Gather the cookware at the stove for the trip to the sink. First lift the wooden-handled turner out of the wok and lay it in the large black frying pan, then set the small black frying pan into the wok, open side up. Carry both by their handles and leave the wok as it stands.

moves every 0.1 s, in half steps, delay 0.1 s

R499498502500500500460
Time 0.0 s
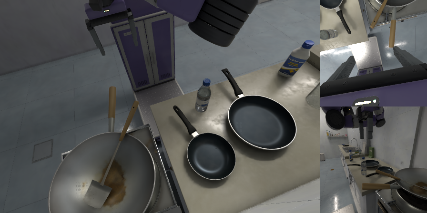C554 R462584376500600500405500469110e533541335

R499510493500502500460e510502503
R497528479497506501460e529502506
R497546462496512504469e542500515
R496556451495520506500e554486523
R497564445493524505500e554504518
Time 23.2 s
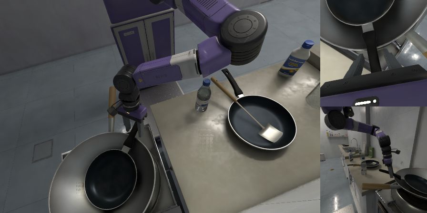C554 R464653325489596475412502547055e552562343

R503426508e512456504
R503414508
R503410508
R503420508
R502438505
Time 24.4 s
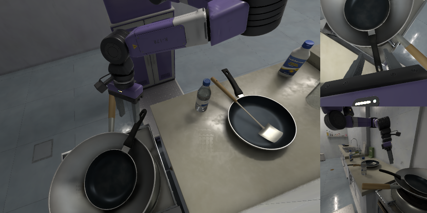C554 R465626327489596475412502547055e556543345

hold
hold
hold
hold
hold
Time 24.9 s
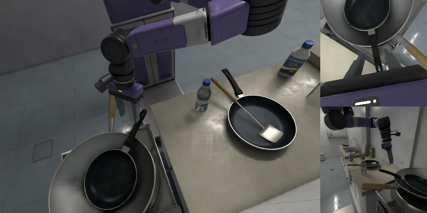C554 R465626327489596475412502547055e556543345

hold
hold
hold
hold
hold
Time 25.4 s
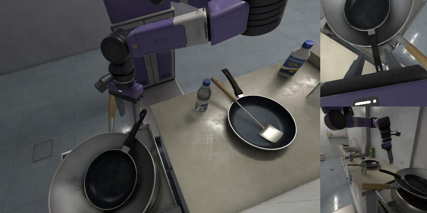C554 R465626327489596475412502547055e556543345

done
